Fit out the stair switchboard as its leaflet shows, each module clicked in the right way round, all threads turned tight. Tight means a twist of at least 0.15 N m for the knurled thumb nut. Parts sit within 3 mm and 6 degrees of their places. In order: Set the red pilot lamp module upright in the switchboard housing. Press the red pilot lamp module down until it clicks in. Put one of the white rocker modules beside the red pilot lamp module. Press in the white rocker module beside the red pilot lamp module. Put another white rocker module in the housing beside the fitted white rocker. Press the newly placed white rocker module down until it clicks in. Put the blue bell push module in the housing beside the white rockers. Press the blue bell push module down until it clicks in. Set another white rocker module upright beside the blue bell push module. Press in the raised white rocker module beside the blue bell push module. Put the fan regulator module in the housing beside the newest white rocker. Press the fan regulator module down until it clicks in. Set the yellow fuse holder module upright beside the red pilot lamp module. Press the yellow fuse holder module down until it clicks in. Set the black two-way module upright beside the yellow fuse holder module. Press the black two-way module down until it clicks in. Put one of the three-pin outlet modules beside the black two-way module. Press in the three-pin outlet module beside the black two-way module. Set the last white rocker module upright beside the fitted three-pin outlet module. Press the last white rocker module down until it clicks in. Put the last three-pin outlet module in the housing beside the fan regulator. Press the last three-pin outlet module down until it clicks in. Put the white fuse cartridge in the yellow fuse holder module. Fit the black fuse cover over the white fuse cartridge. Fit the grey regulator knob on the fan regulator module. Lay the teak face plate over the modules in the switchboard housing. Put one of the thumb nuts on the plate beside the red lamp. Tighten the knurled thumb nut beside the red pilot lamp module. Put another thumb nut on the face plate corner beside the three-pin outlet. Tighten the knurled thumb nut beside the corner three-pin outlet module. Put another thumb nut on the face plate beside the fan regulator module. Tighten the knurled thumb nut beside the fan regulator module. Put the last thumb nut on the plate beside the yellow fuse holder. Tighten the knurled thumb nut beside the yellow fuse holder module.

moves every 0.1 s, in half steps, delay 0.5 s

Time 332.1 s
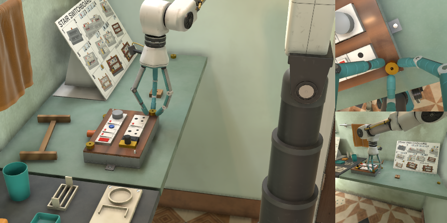C530 R488682572495600493588508546022t500483700i515509700m485509700e554583639

R501498496500508500500m514493495
R501498496499546497500
R501498496496590494500
R501498498493620491500
R501498498493634491500
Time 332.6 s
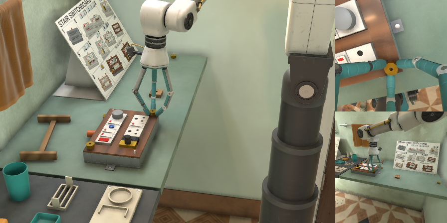C530 R488682572495600492586508550018t500485699i513508699m487507699e554583639

R501498498494638489500t500510497i484493495m513491495
R501498498494638489500t500511496i483493494m514489494
R501498498493638491500t500513496i481492493m516488493
R503498499493638491500t500514495i479490492m518487492e518518498
R503498497493638491500
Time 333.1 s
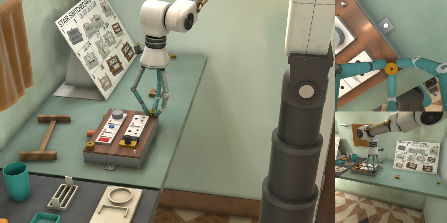C530 R488682572495600492599506510017t500485699i514507699m488508699e555585639

R503498497491638490500
R501498496491638490500
R501496496491638490500
R501496496493638491500
R501498496494638489500
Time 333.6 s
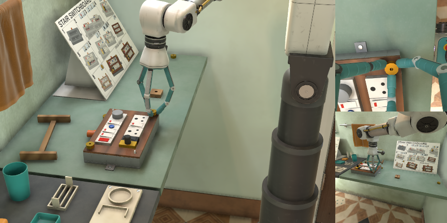C530 R488682572495600493560498420017t500486698i514508699m488508699e558591637

R501498496493638491500t500513496i479491492
R501498496493638491500
R501496496493638491500e520524488
R501496496491638490500
R501498496491638490500
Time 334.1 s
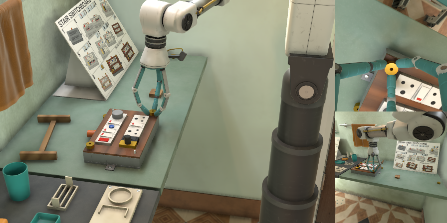C530 R488682572495600493462491408017t500486698i513507699m488508699e561597635

R501498496493638491500
R501498498493638491500
R501498498493638491500
R501498498493638491500
R501498498493638491500t500508498i486494495m513491495e523540468
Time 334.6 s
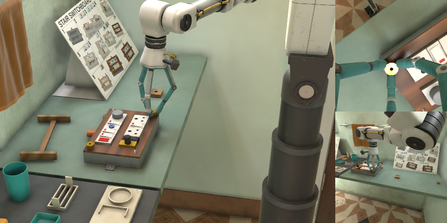C530 R488682572495600493401494486017t500486698i513508699m487508699e565604632

R501498498493638491500t500510497i484492493m515490493
R501496498493630491500t500508497i487494495m512492495
R501496496496592494500t500503499i496498499m504497499
R501494496499542497500t500500499i500501500m500500501
R501492496503472503500t500499500i501501500m499501500
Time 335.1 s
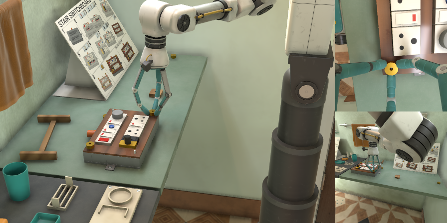C530 R488682572495600492437503578017t500485698i513508699m487507699e569612625

R501490498506416507500t500498500i501501500m499500500
R503490499507380509500t500498500i502501499m499500499
R501492498507366509500t500497500m498501499
R503494499507364509500t500499500i502501500e480444546
R503496499507362509500t500499500i502501500m498502500
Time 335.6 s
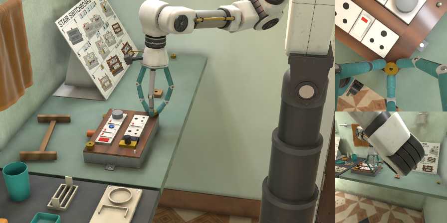C530 R488682572495600492512508599019t500484698i514508700m486508700e573620618

R503498499507362509500t500499501i502500501
R501498498507364509500t500498501m499501501
R501498498507364509500
R501498496507364509500
R501498496507362509500
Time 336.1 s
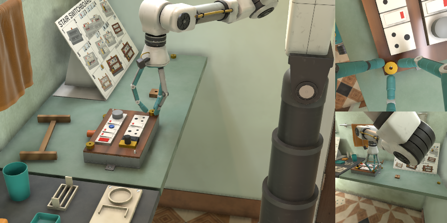C530 R488681572495600493437502578025t500481698i516510699m483509699e569612626

R503498497507362509500
R501498498507362509500
R503498499507364509500
R501498498507364509500
R501496496507364509500
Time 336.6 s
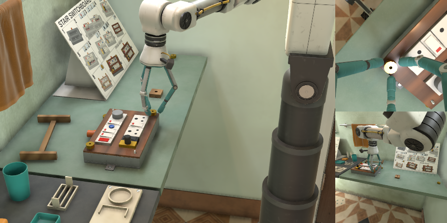C530 R488681572495600493400494497029t500479699i518510700m482511700e565603632

R501496498506364511500
R503498499506362511500e487462517
R503498499506362511500
R501498496509362510500
R501498496509364510500
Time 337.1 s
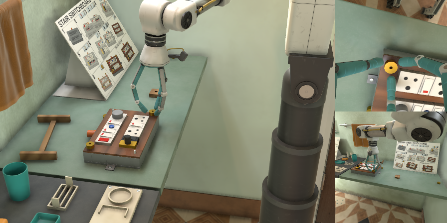C530 R488681572495600493451491413029t500479699i518510700m482511700e561597635

R501498496509364510500
R501498498507364509500
R503500499507362509500
R502502501506362511500
R503502499506370511500t500502500i497498500m503498500
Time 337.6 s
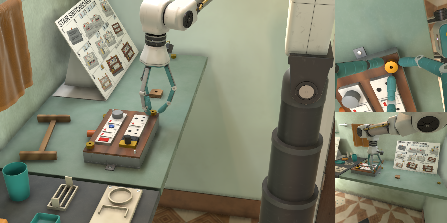C530 R488681572495600492550496413029t500479699i518510700m482511700e558590638

R501504498506410507500t500505500i495497500m504497500
R501504496503452503500i495497500m504497500
Rt500505500m504498500
Rt500503499i494496498m505497498
R503500499t500507497i488493495m511494496
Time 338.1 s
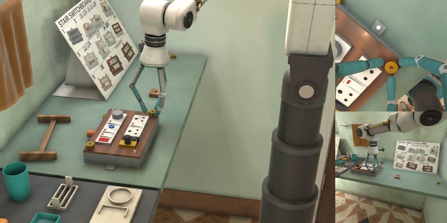C530 R488681572495600493600506508029t500479699i518510700m482511700e555585639

Rt500510496i484491493m515492494
Ri486491494
hold
hold
hold
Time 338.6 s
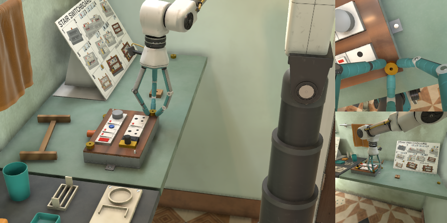C530 R488682572495600493588508547020t500484700i514509700m486508700e554584639

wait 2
R501498498497546497500
R501498498496592494500
R501498498493624491500
R501498498493634491500
R500498500493636491500t500511496i483493494m514490494e516516498
R501498498493636491500t500510497i484493495
R501498498493636491500t500511496i482492493m516489493
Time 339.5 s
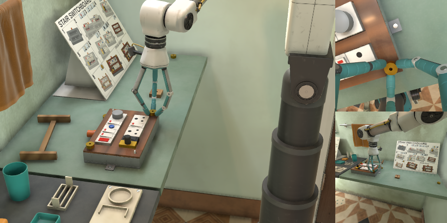C530 R488682572495600493589508545018t500485699i513508699m486507699e554584639

R501498498493638491500t500509497i485492494m514490494
R503498499494638489500t500511496i482491493m516489493
R501498498494638489500t500512496i480490492m518488492
R501498498493636491500t500513496i479489491m519487491
R501498498493636491500
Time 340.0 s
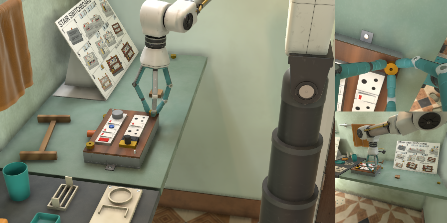C530 R488682572495600492586501448017t500485698i513507699m487508699e557589638

R503498499493638491500
R501498498493638491500t500511497i480491493m517488493e518522492
R501498498493638491500t500512496i478490491m518487491
R501498498493636491500
R501498498493636491500t500507498i484493494m512490495
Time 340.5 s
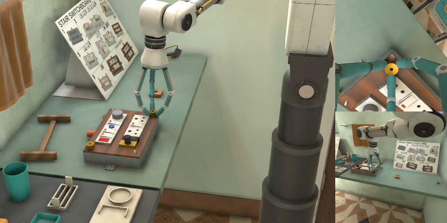C530 R488682573495600493500493400017t500486698i513507699m487508699e560595636

R501498498493638491500t500509498i481492493m513489495
R501498498493638491500t500511497i479491492m515488494
R503498499493638491500t500508498i483494494m511491495
R503498499493636491500t500510497i482493493m513490494e522532481
R503498499493636491500t500512496i480492492m515489493
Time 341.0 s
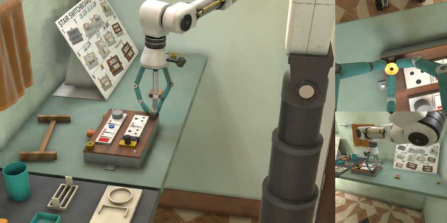C530 R488682573495600493414492449017t500486698i514508700m488508699e564601633

R501498498493638491500t500514496i478490491m517488493
R501498498493638491500t500514495
R501498498493638491500
R503498499495630492500t500511497i484493494m513492495
R503496499496592494500t500504499i495498498m505497498e517528472
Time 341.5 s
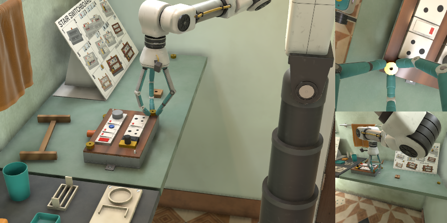C530 R488682572495600493412499547017t500485698i513507700m488507699e568609628

R501494498499540497500t500499500i501500500m500501500
R501492498503472503500t500499500i501501500m499501500
R501490498506416507500t500499500i501501500m499501500
R501490498507382509500t500498500i502501500m498501500
R501492498507370509500t500498500i502501500
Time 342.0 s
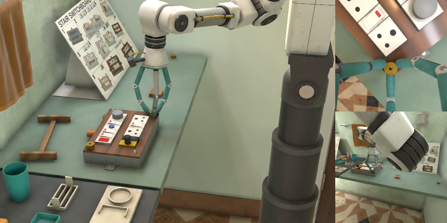C530 R488682572495600492484507599017t500484698i513507699m487506699e572619620

R501494496507368509500i502501500m498501500
R503496497507366509500i503502500m498501500
R503498497507366509500t500499500m498501500
R503498499507366509500i501501500
R501498498507366509500
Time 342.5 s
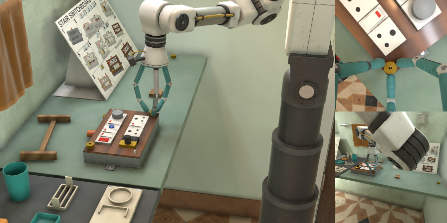C530 R488681573495600493484506598022t500482699i515508700m485508699e571616622

R501498498507366509500m499501501
R501498498507366509500
R503498499507366509500
R501496496507366509500e483460521
R501496498507366509500
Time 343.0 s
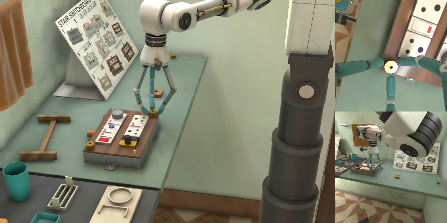C530 R488681573494600493405497530029t500479699i519510700m482510699e567607629

R501498496507366509500
R501498496507366509500
R503498499507368509500
R503498499509368510500
R501498498509366510500
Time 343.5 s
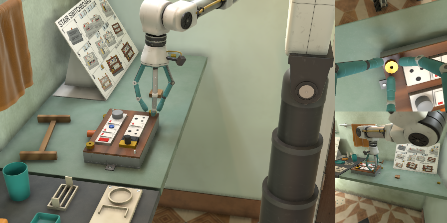C530 R488681573494600493418491444030t500479699i519511700m481511700e563600634

R501498496507366509500
R501496496507366509500
R501498498507366509500
R501498498507366509500
R501500498507366509500
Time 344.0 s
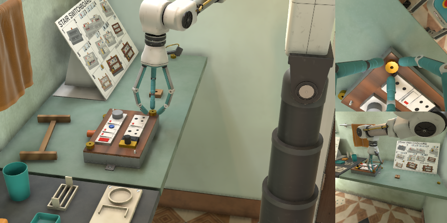C530 R488681573495600493513493401030t500479699i518511700m481511700e560593637

R503502499507366509500
R503502499507374509500t500502501i497498500m503498500
R501504498505410508500t500504501i495497500m505497500e493480506
R501504496t500504500m505497500
Ri498499499m503499499
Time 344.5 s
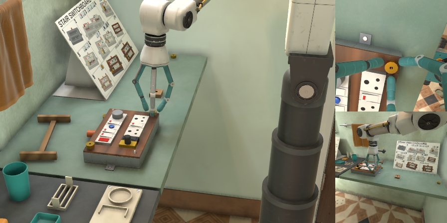C530 R488681573495600493591502458030t500479699i518511700m481511700e557588638

Rt500506498i493496497m508496497
Rt500511497i487493495m514492495
R501498498500500500500t500511496i486492495m515491494
Rt500511496i486492495
Ri486492495m515491494
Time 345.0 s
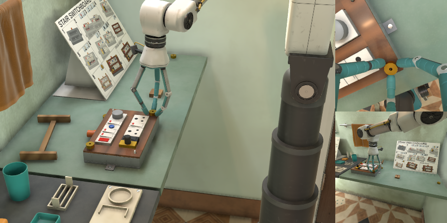C530 R488682573495600493594507534021t500483700i514508700m485509700e554584639

R503498499499526497500
R503498499496570494500
R503498499495610492500
R503498499493632491500
R501498498493640491500
R501498498493642491500t500512496i483492494m517489493
R501498498493642491500t500514496i481490493m519488492
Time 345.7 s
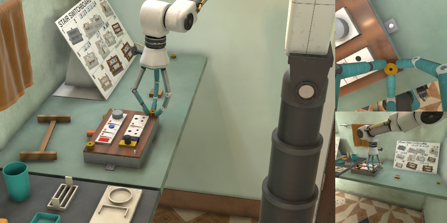C530 R488682572495600493594507532017t500485699i513507699m487508699e554584639

R501498498493642491500t500514495i479489492m520487491
R501498498491640490500e517520496
R501498498491640490500i479489491m520486491
R501498498491642490500t500513496
R501496496494642489500
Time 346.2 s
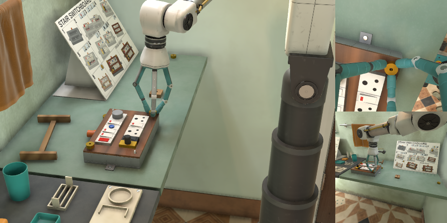C530 R488682573495600493583500444017t500486698i513507699m487508699e557590638

R501496498494642489500
R501498498493642491500t500510497i481491493m516488493
R501498498493642491500t500512496i479490492m518487492
R501498498493642491500t500513496i477490491m519486492
R501498498491642490500m519486491e520526486
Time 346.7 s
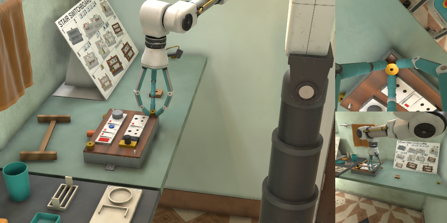C530 R488682573495600492503493400017t500487698i513508699m487509699e561595636

R501496498493642491500i477490490
R501496498493640491500
R501498498493640491500
R501498498493642491500
R500498500493642491500m518487492
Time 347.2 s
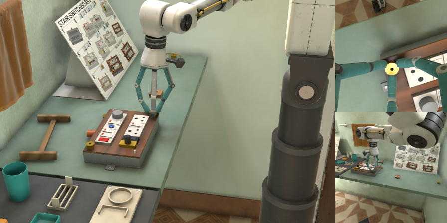C530 R488682573495600493409492459017t500486698i514507699m488508699e564603632

R501498498493642491500
R500496500493642491500e525544462
R503496499495616492500t500508498i489496496m509494497
R503494499498572495500t500501500i500501500m501500500
R501492498503506499500t500500499i501501500m499501500
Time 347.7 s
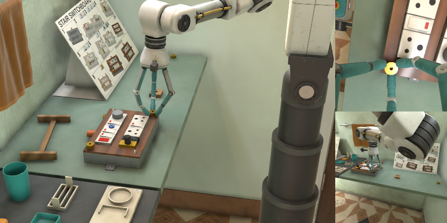C530 R488682572495600493419500559017t500485699i513507699m488508699e568611627

R499492497509440499500t500499499i501502500m498500500
R498492495513394499500t500499500m498500500
R500496494515370495500t500498500i502502500m498501500
R500502494513388494500t500499500i499500500m500499500
R501506496508430497500t500506498i491496497m509495497
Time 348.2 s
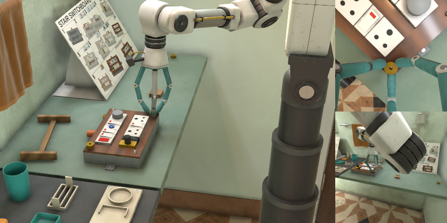C530 R488682572495600492498507600018t500484699i515506699m488509699e572620619

R503508497t500513496i483491494m517490494
Rt500513496i483490493m517490493
R503502499t500512496i483489493m517490493
Rt500513496i481488493m519490493
hold
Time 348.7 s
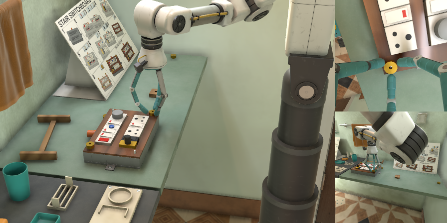C530 R488681572499600498443501582024t500481699i516509699m485509699e564614623

Ri482488493
R503502499500504500500t500514495i481488492m520490492
R503502499500522500500t500515495i481487491
R503502497500544500500m521490491e509508493
R503502499500560500500
R501502496500566500500i479489491
R501500496500566500500m517487492
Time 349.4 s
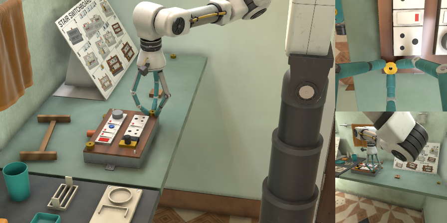C530 R488682572500600500427500569017t500484698i512508698m488507698e563614623

R501500496500568500500i476492491m515485493
R501500498500568500500
R501500498502564501500i476494491m515484492
R501500498502546501500
hold
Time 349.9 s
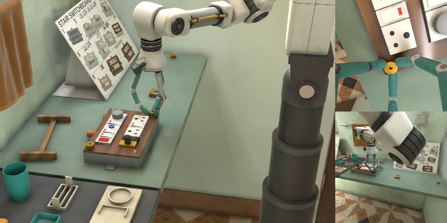C530 R488683573500600500450500587017t500484698i515505698m491509698e565616621

Ri475495491m515483492
hold
Rm514482492
hold
R501500498t500508498i487497497m508491497
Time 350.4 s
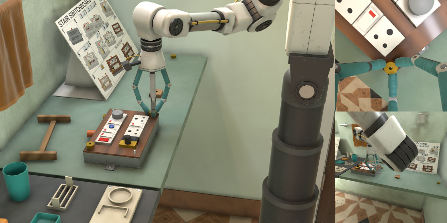C530 R488683572500600500493500600017t500484698i514505698m490509698e567621616

Rt500501500i500499500m501500500
R501498498500480500500t500499500i501500500m500501500
R501498496500438500500t500498500i501501500m499501500e490470532
R501498496500398500500i501501500m499500500
R501498496500378500500
